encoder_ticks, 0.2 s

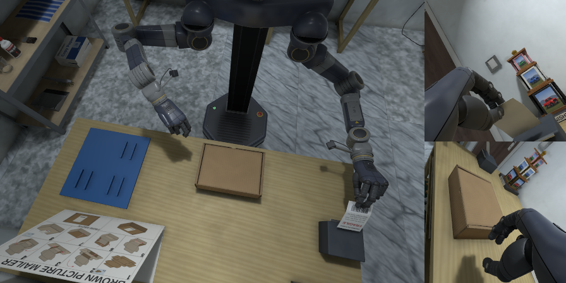R joints 74 91 -75 105 112 -58 -28, 474 -205 955, 19 13 -97, 55 81 21, 30, tips 15 24 124, 24 69 125, 6 70 125, -10 41 66, -21 39 60. L joints 79 60 -77 86 -50 -1 109, 643 430 970, 88 0 -47, -47 0 -88, 0, tips 15 -41 124, 24 -52 125, 7 -52 125, -10 -41 58, -21 -41 53. Torso joints 443. Base. Camera 795 -12 1668, -38 -9 -92, -18 98 -2
2885,3082,1196,3241,3318,1393,1727,30,15,24,124,24,69,125,6,70,125,-10,41,66,-21,39,60,2945,2735,1171,3022,1474,2040,3293,0,15,-41,124,24,-52,125,7,-52,125,-10,-41,58,-21,-41,53,443,0,0,2048

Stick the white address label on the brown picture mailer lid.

2885,3082,1196,3241,3318,1393,1727,30,15,24,124,24,70,126,6,70,125,-10,41,66,-21,39,60,2968,2796,1133,3050,1515,2010,3318,0,16,-48,121,22,-48,123,6,-48,122,-10,-41,57,-21,-41,51,442,0,0,2048
